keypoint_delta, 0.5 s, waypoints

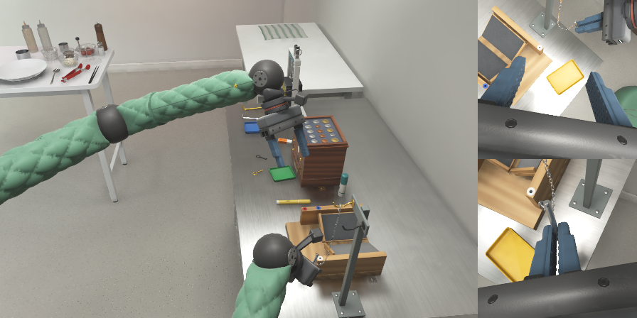R 168 800 616, 49 76 42, 65 0 -76, 4. L 129 582 789, 32 82 -48, -83 -1 -56, 70. Camera 981, -1 60 80, 100 1 0

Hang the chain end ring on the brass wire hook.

R528611518515488502508488508 L500500500
